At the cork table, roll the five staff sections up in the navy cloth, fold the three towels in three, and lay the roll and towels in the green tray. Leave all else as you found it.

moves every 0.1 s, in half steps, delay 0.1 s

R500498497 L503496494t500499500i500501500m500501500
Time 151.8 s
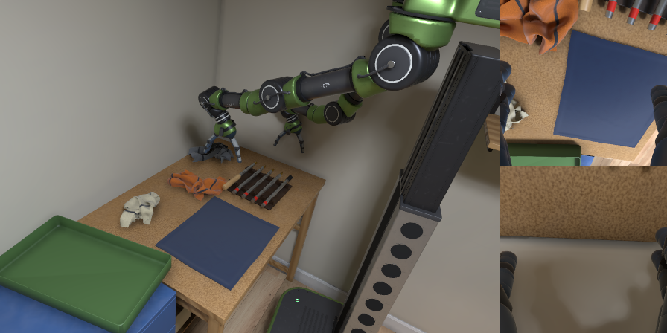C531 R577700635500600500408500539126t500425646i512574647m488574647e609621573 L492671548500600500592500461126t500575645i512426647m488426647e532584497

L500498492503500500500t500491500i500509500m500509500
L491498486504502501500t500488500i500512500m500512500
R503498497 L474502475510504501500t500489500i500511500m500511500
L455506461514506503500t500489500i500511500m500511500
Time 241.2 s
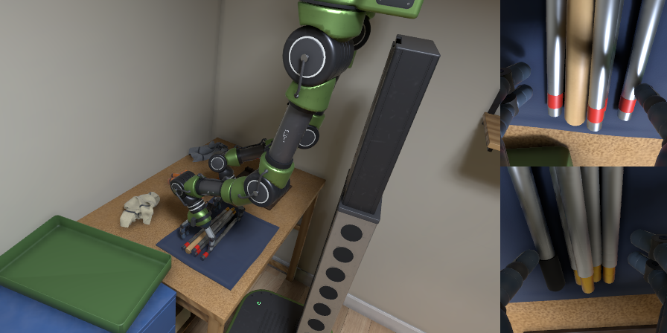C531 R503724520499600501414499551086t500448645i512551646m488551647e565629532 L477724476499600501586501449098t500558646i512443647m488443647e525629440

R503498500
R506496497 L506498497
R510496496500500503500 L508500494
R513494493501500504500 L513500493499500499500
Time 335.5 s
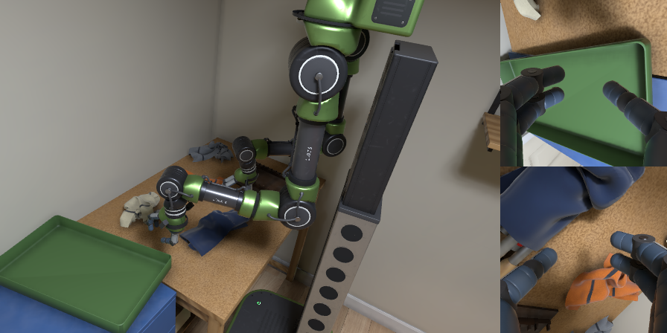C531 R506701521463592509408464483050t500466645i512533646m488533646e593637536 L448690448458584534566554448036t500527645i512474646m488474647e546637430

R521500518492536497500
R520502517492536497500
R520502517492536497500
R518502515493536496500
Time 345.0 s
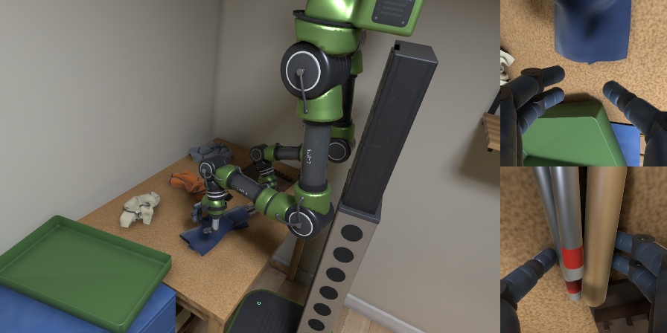C531 R542728548499600501433498574049t500467645i512533647m488532646e599635522 L480699471469593519562535430036t500527645i512474646m488474647e553636418

R489496489i500498500
R483496483
R480496480
R479498479
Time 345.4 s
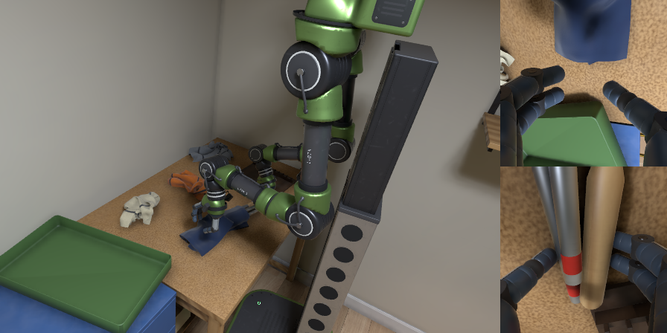C531 R540728546499600501433498574049t500466645i512532646m488532646e599635524 L480699471469593519562535430036t500527645i512474646m488474647e553636418

R479498479t500501500
R479500479
R479500479
R477500477t500502500
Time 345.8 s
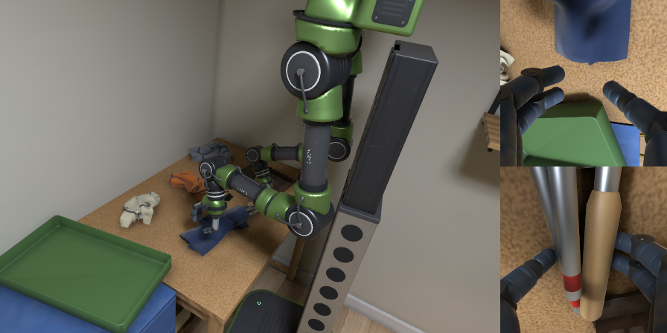C531 R537728543499600502433498574049t500466645i512533647m488532646e598636525 L480699471469593519562535430036t500527645i512474646m488474647e553636418

R477498477i500497500
R477498477
R479498479
R479500479t500502500
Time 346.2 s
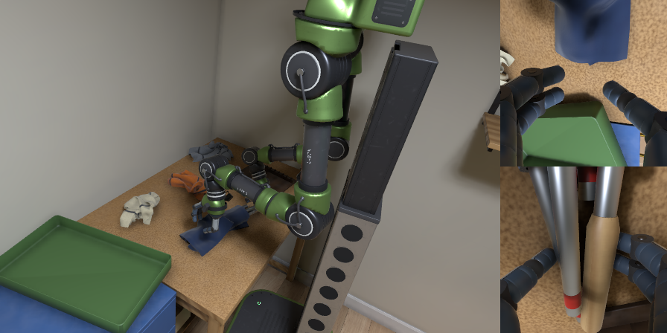C531 R533728539499600502433498574048t500466646i512532647m488532646e597636527 L480699471469593519562535430036t500527645i512474646m488474647e553636418

R479500479
R479500479i500499500
R482500482
R486500486
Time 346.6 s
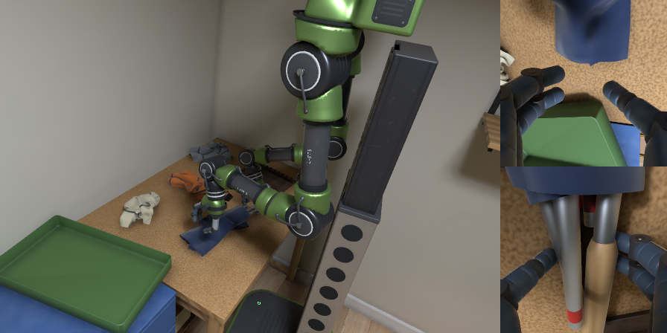C531 R529728536499600502433498574047t500467646i512531647m488532646e595637529 L480699471469593519562535430036t500527645i512474646m488474647e553636418

R490498490i500501500
hold
Rm500499500
hold
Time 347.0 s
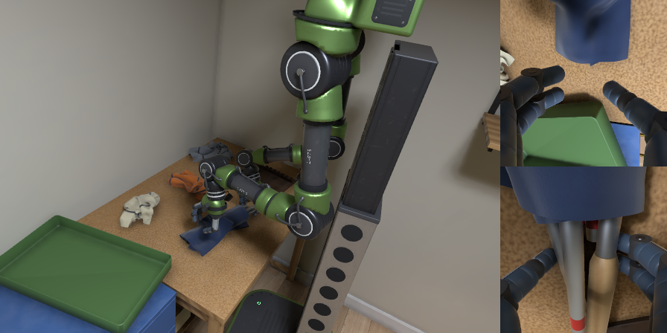C531 R527728534499600501433498574048t500467646i512531647m488533646e593637530 L480699471469593519562535430036t500527645i512474646m488474647e553636418

hold
Rt500493500i500508500m500507500
Rt500485500i500514500m500515500
Rt500485499
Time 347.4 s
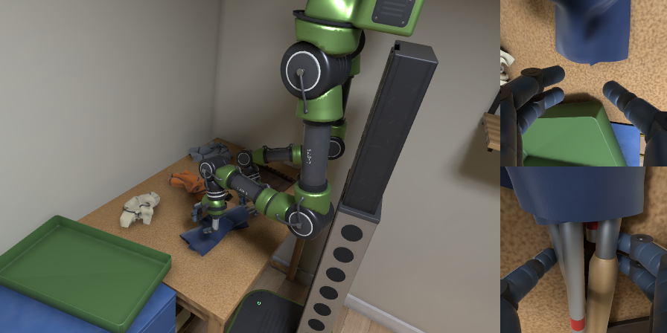C531 R527728534499600501433498574050t500466646i512533647m488534647e593637530 L480699471469593519562535430036t500527645i512474646m488474647e553636418

Rt500492500m500507500
Rt500498500
hold
R503496500
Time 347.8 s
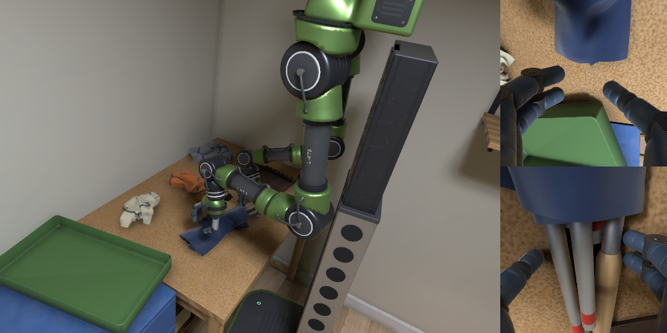C531 R527728534498600501433498574076t500453646i512545647m488546647e593637530 L480699471469593519562535430036t500527645i512474646m488474647e553636418

R504490501501500501500m500499500
R507478504503500503500
R511462508506500506500
R516450513507496507500
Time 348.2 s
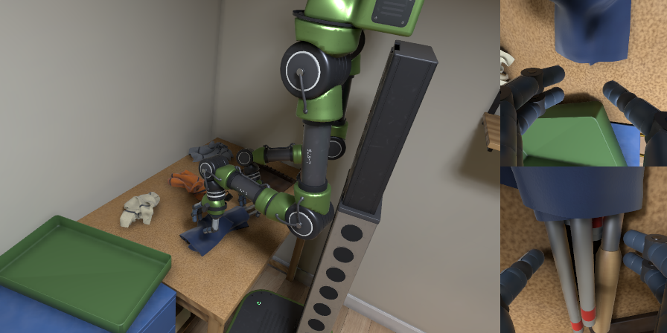C531 R527725534497600502433497574075t500453646i512545647m488546647e596636529 L480699471469593519562535430036t500527645i512474646m488474647e553636418

R520442520507486507500
R520444528506480508500
R519452532506478508500
R517464531504482510500
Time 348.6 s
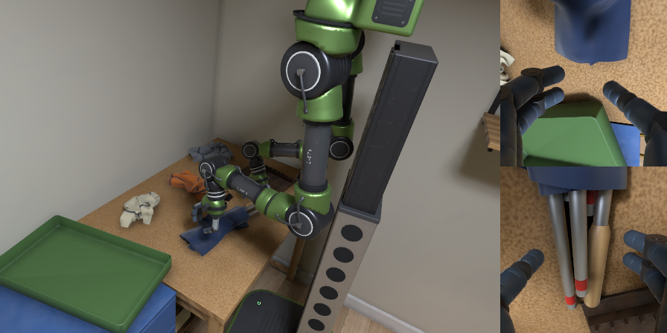C531 R530716538492600505427491568075t500453646i512545647m488545647e603635527 L480699471469593519562535430036t500527645i512474646m488474647e553636418

R513476524506486508500
R510486516
R504494507503496503500
R503498503
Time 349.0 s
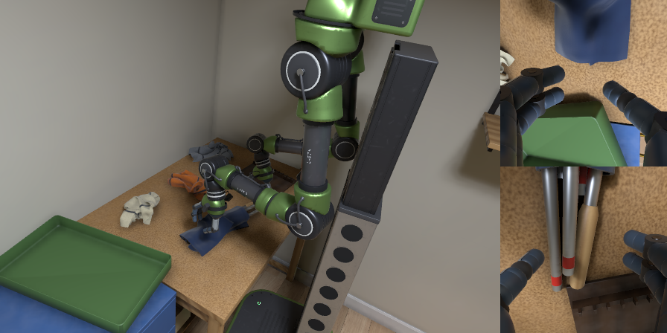C531 R532712542487599507423486562075t500453646i512545647m488545647e606634525 L480699471469593519562535430036t500527645i512474646m488474647e553636418

hold
hold
hold
B491500500
B477500500
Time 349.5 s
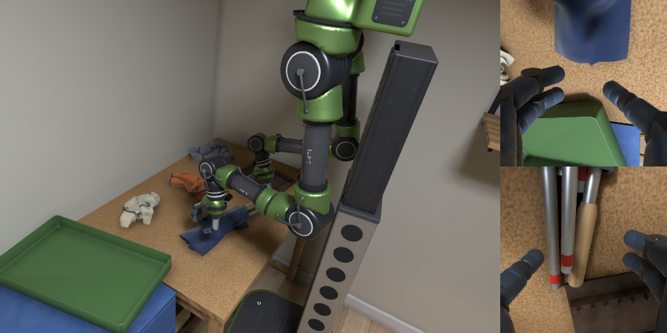C531 R532712542487599507423485562075t500453646i512545647m488545647e606634525 L480699471469593519562535430036t500527645i512474646m488474647e553636418

B464500500
B460500500
B465500500
B480500500
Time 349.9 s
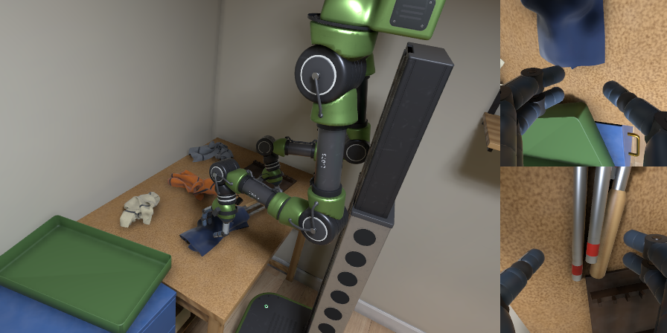C531 R544712537487599507423486562075t500453646i512545647m488545647e618634520 L492699466469593519562535430036t500527645i512474646m488474647e565635413

L487504504499500499500
hold
hold
hold
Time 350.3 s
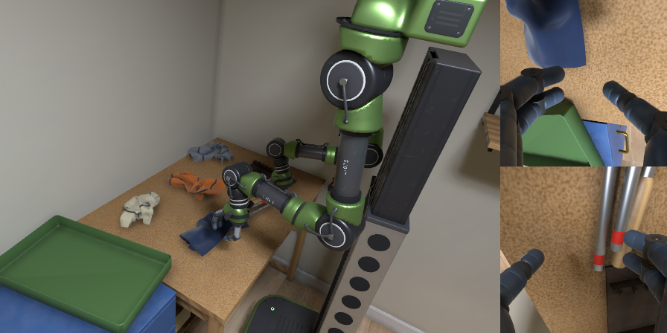C531 R548712536487599507423485562075t500453646i512545647m488545647e621634518 L496699465469593519562535430036t500527645i512474646m488474647e569636412

hold
hold
hold
hold
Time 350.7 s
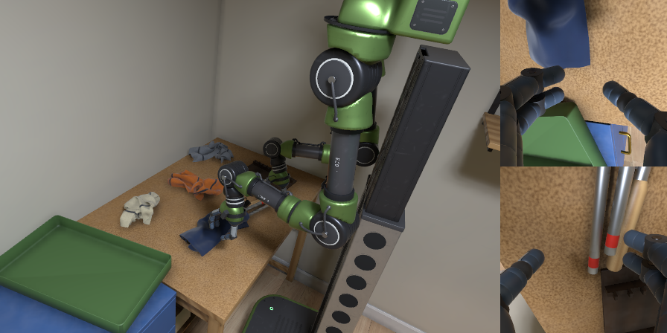C531 R549712535487599507423485562075t500453646i512545647m488545647e623634518 L497698464469593519562535430036t500527645i512474646m488474647e569636411

hold
hold
hold
hold
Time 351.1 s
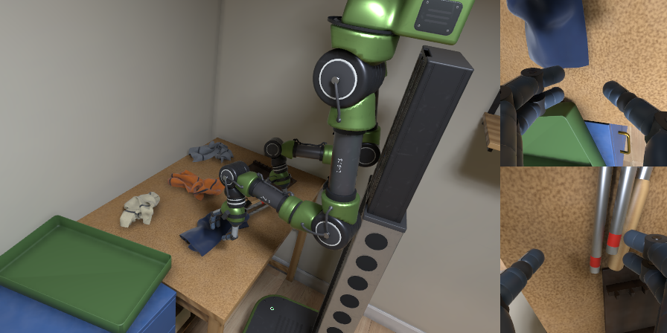C531 R548712535487599507423485562075t500453646i512545647m488545647e622634518 L496699464469593519562535430036t500527645i512474646m488474647e569636412

R504498501501498501500t500494500i500507500m500506500
R506498506501494501500t500486500i500515500m500515500
R509498514503486503500t500481500i500519500m500519500
R513498521504478504500t500484500i500516500m500517500
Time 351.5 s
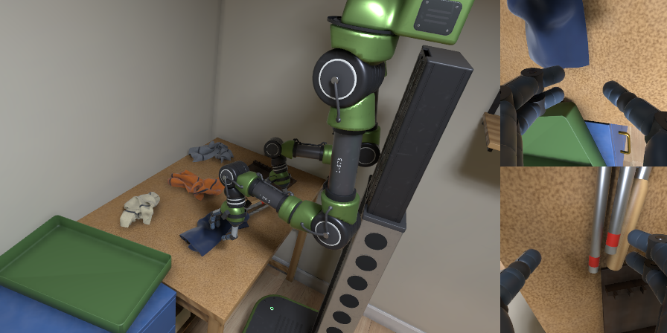C531 R549712536487599508422485561087t500447646i512552647m488551647e622634518 L496699464469593519562535430036t500527645i512474646m488474647e569636412

R517496528504470504500
R520496534507466504500
R523496537507462501500
R524498535507462499500
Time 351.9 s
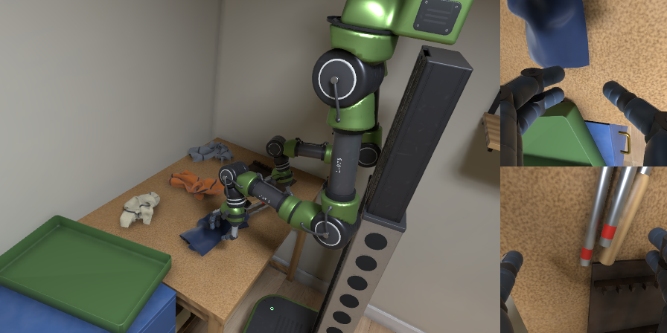C531 R551711540483598507414482548120t500431646i512568647m488568647e624633516 L496699464469593519562535430036t500527645i512474646m488474647e569636412

R524498535507460496500
R524498538507460493500
R524498538506460491500
R524498538504462487500
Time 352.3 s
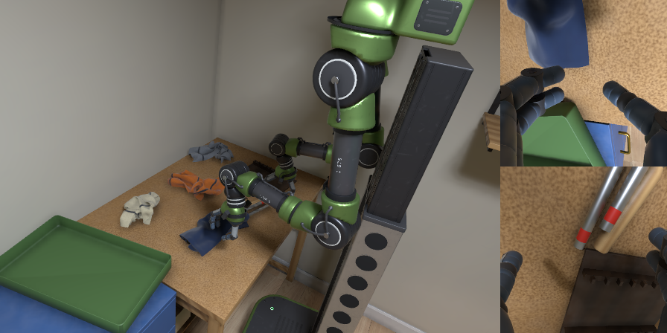C531 R555711548483598507404482522120t500431646i512568647m488569647e624633513 L496699464469593519562535430036t500527645i512474646m488474647e569636412

R526500539503462486500
R526500539501464484500
R527500541500464483500
R531500542497466483500
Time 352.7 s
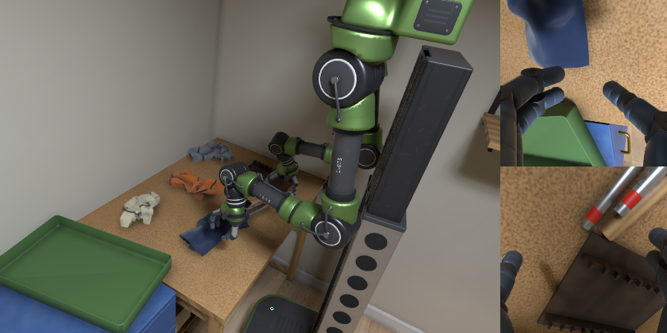C531 R559711553489599505401488503120t500431646i512568647m488569647e622633513 L496699464469593519562535430036t500527645i512474646m488474647e569636412

R534502545497466486500
R538502549500464492500
R543504551500462494500
R547506549501462496500
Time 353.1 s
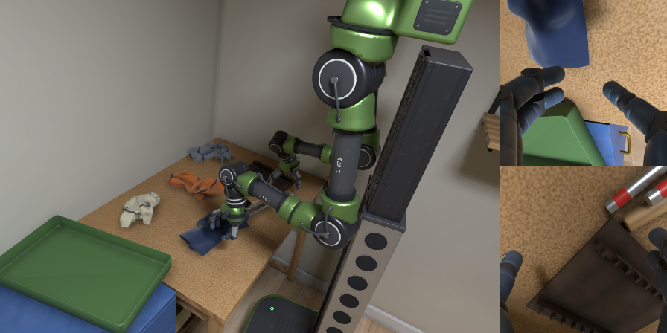C531 R565711561496600501402496482120t500431646i512568647m488569647e619634511 L496699464469593519562535430036t500527645i512474646m488474647e569636412

R545510548501462496500
R543512542501462496500
R534514537501462496500
R527516527500462497500
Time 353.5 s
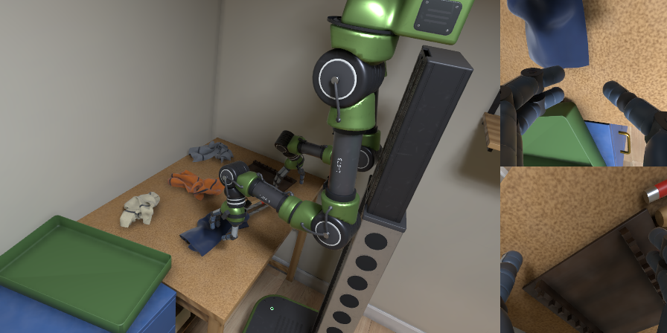C531 R572713570498600500408498460120t500431646i512568647m488569647e618633506 L496699464469593519562535430036t500527645i512474646m488474647e569636412

R517522517501466499500
R511526508501470499500
R504528504501476499500
R501524501501484499500
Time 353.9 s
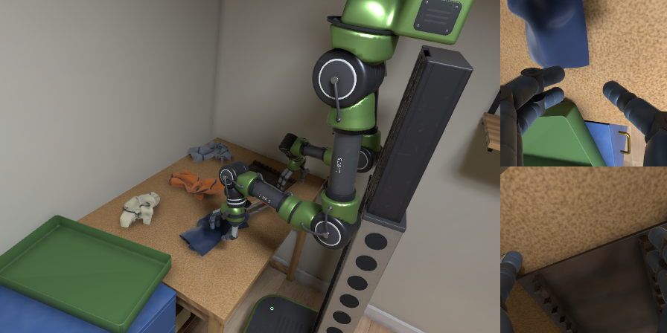C531 R576717573500600500420500440120t500431646i512568647m488569647e618633504 L496699464469593519562535430036t500527645i512474646m488474647e569636412

R500516500
hold
hold
hold
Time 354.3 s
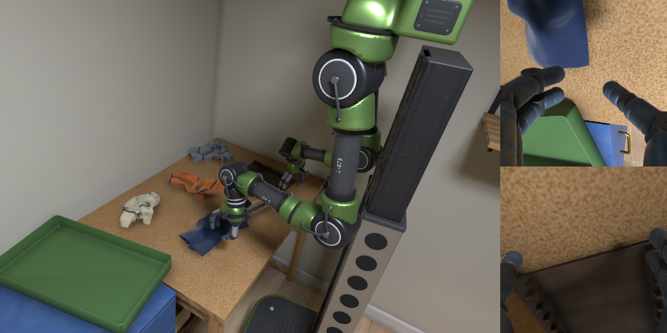C531 R576720574500600500423500436120t500431646i512568647m488569647e618633504 L496699464469593519562535430036t500527645i512474646m488474647e569636412

R497498497
R493498493
R486500486
R480500480500502500500
R476502476
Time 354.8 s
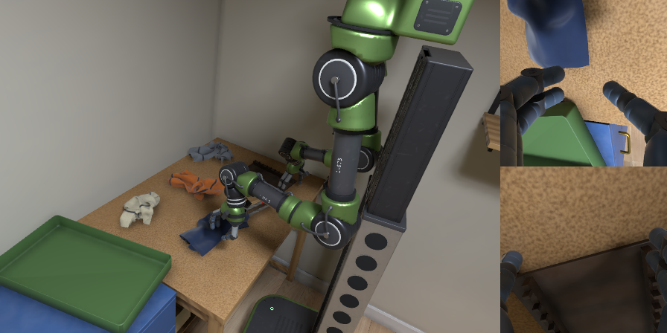C531 R575720573500600500423500436120t500431646i512568647m488569647e618633505 L496699464469593519562535430036t500527645i512474646m488474647e569636412

R477502477499504501500
R486508483
R493514490
R497524494
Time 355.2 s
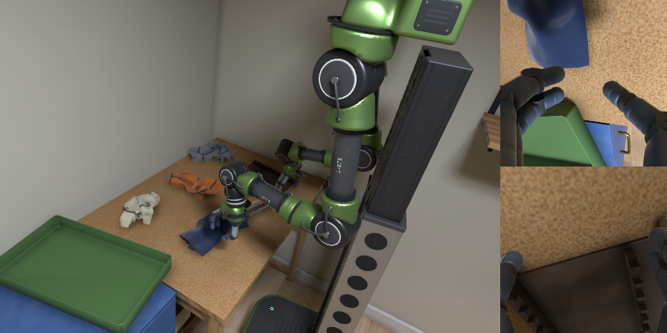C531 R571721569500600500422500438120t500431646i512568647m488569647e619633508 L496699464469593519562535430036t500527645i512474646m488474647e569636412

R499532499
R496528496
R489520492
R482510485
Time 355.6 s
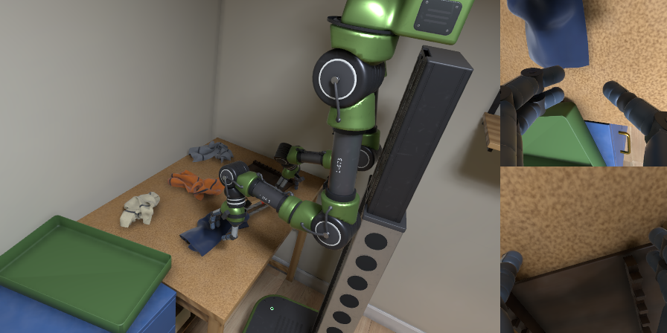C531 R570725568500600500422500438120t500431646i512568647m488569647e618634509 L496699464469593519562535430036t500527645i512474646m488474647e569636412

R476506479
R473508476
R473510476
R472508478
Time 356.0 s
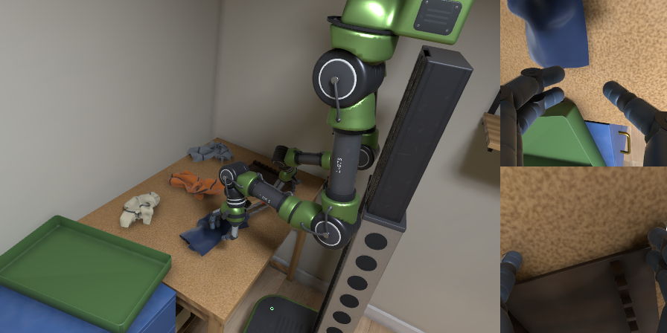C531 R566727565500600500422500438119t500431646i512567647m488568647e618634513 L496699464469593519562535430036t500527645i512474646m488474647e569636412

R473504479i500501499m500500499
R473502479
R473500476i500502499
R473500476m500504499
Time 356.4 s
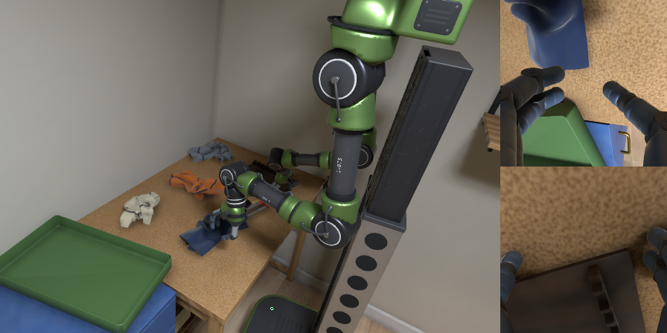C531 R562728562500600500422500438117t500431646i512566647m488565647e617635515 L496699464469593519562535430036t500527645i512474646m488474647e569636412

R473500476i500503499m500505499
R472500478500500500500
R472498478m500505498
R473498476m500505498
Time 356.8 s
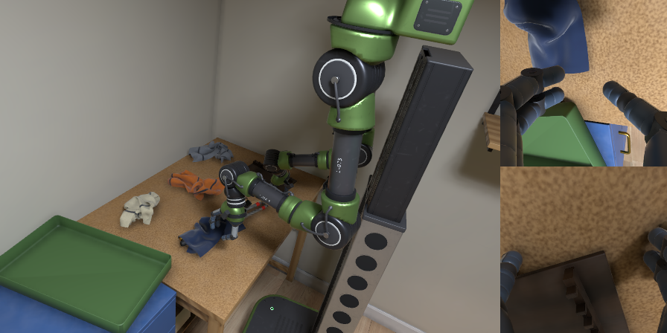C531 R557728558500600500422500438119t500431646i512568647m488566647e615636519 L496699464469593519562535430036t500527645i512474646m488474647e569636412

R473498476
R473498476i500502499m500505498
R472500478m500505499
R473500476m500505499
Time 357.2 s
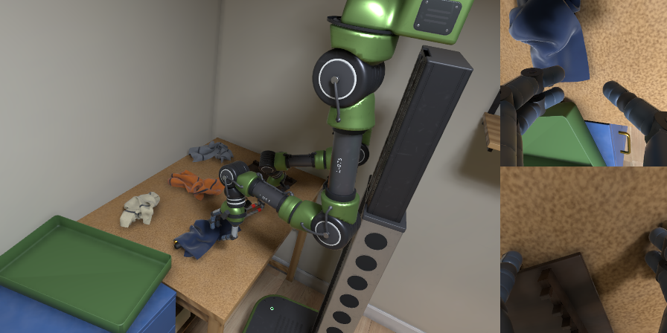C531 R552728554500600500422500438119t500431646i512568646m488567646e613636521 L496699464469593519562535430036t500527645i512474646m488474647e569636412

R472500478i500502500
R472498478
R472498478
R473498476
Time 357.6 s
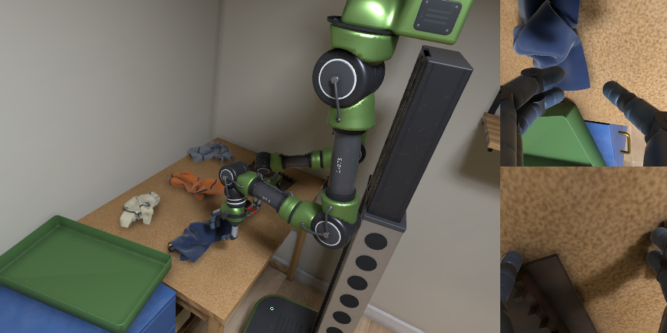C531 R547728550500600500422500438121t500431646i512569646m488569646e609637523 L496699464469593519562535430036t500527645i512474646m488474647e569636412

R470498476i500500501m500503499
R472498475i500500501
R472500475i500499500
R474500477
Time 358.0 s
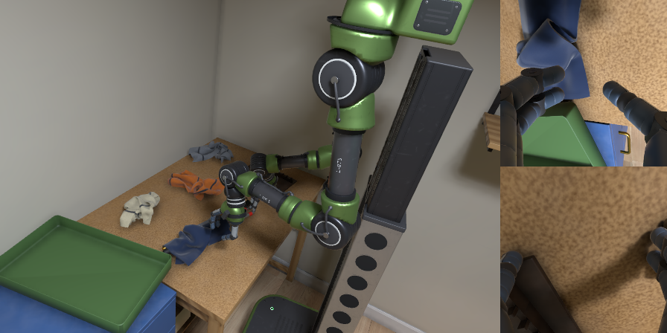C531 R543728547500600500422500438121t500431646i512569647m488569646e607637524 L496699464469593519562535430036t500527645i512474646m488474647e569636412

R477500480t500501500
R482500485i500501499m500502499
R487500490
R491500494t500502500i500502499
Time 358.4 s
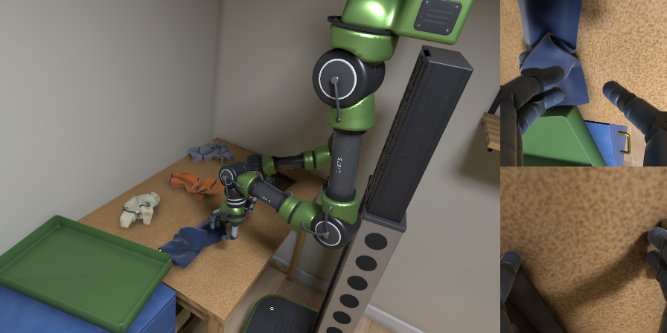C531 R539728543500600500421501438120t500430645i512567647m488568647e603637525 L496699464469593519562535430036t500527645i512474646m488474647e569636412

Rt500501500
Ri500503499m500504499
Rt500499500
Rm500505499
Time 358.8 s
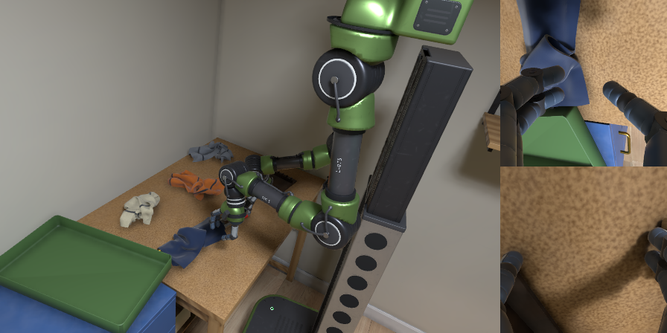C531 R538728543500600500422500438118t500432645i512567646m488567647e602637525 L496699464469593519562535430036t500527645i512474646m488474647e569636412

hold
hold
Ri500502500
hold
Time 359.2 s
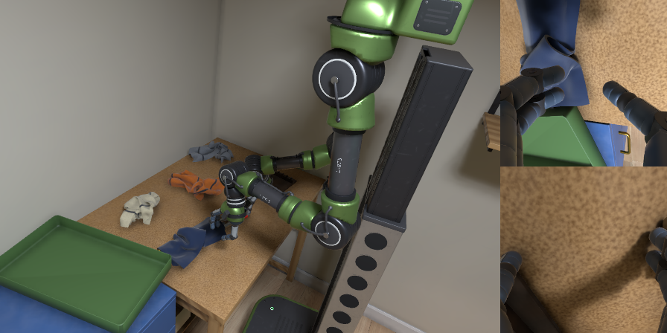C531 R538728543500600500422500438120t500431645i512568646m488568647e602637525 L496699464469593519562535430036t500527645i512474646m488474647e569636412

hold
hold
hold
R503494500t500507500i500493500m500495499 L497500503t500507500i500493500m500493500
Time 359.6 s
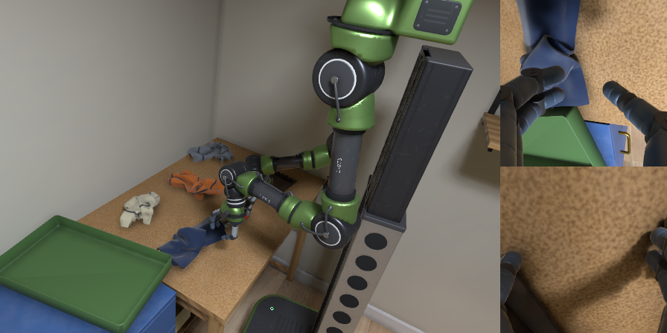C531 R538728543500600500422500438121t500431645i512569646m488568647e602637525 L496699464469593519562535430036t500527645i512474646m488474647e569636412

R506488500t500512500i500488500m500489500 L492504511
R513476501501500501500t500512500i500488500m500489500 L482508521500502500500
R518466504503500503500t500511500i500488500m500488500 L473512533499502499500
R520458511501500504500t500512500i500488500m500488500 L468516538497502497500
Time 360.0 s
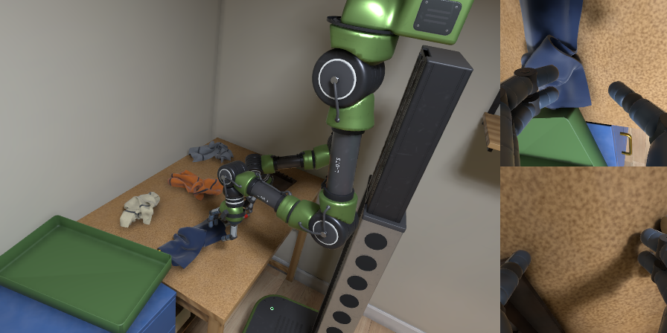C531 R538726543500600500422500438100t500441646i512559647m488559647e604637525 L495699466469593519562535430048t500533645i512468646m488468647e567636413

R518454515501500504500t500512500i500488500m500488500 L465518541497502494500
R516452521504496504500t500512500i500488500m500488500 L466522540499502493500
R513452527507492504500t500512500i500488500m500488500 L469524534497502492500
R504452535510488504500t500512500i500488500m500488500 L472524528499502490500
